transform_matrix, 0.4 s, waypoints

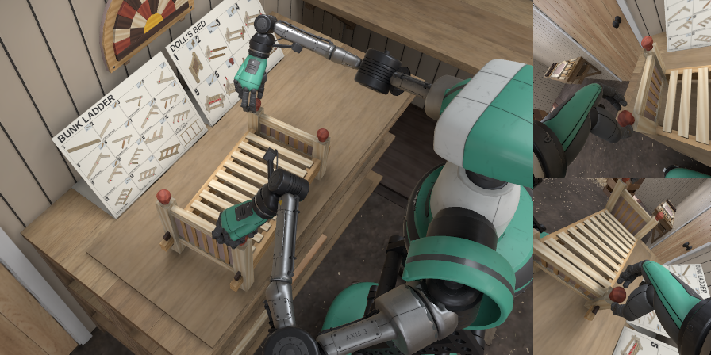R 589 -305 217, 0 0 -100, 8 100 0, 39, tips 15 20 124, 24 74 125, 6 74 125, -10 40 66, -22 39 60. L 452 147 280, 1 1 -100, -86 -51 -2, 39, tips 15 -19 124, 24 -74 126, 6 -74 125, -10 -40 66, -21 -40 60. Base. Camera 184 659 1320, 21 -54 -82, -93 -36 0
right matrix: -0.996 0.084 0.004 0.589 0.084 0.996 -0.003 -0.305 -0.004 -0.002 -1.000 0.217; gripper: 0.039; thumb: 0.015 0.020 0.124; index: 0.024 0.074 0.125; middle: 0.006 0.074 0.125; ring: -0.010 0.040 0.066; little: -0.022 0.039 0.060
left matrix: 0.509 -0.861 0.012 0.452 -0.861 -0.509 0.011 0.147 -0.003 -0.016 -1.000 0.280; gripper: 0.039; thumb: 0.015 -0.019 0.124; index: 0.024 -0.074 0.126; middle: 0.006 -0.074 0.125; ring: -0.010 -0.040 0.066; little: -0.021 -0.040 0.060
base: 0.000 0.000 0.000

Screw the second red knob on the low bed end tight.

right matrix: -0.995 0.097 0.002 0.589 0.097 0.995 0.004 -0.305 -0.002 0.004 -1.000 0.215; gripper: 0.033; thumb: 0.015 0.025 0.124; index: 0.024 0.070 0.125; middle: 0.006 0.069 0.125; little: -0.021 0.039 0.060
left matrix: 0.501 -0.865 0.011 0.449 -0.865 -0.501 0.008 0.148 -0.001 -0.013 -1.000 0.280; gripper: 0.034; thumb: 0.016 -0.021 0.124; index: 0.024 -0.068 0.126; middle: 0.006 -0.069 0.125; little: -0.022 -0.040 0.059
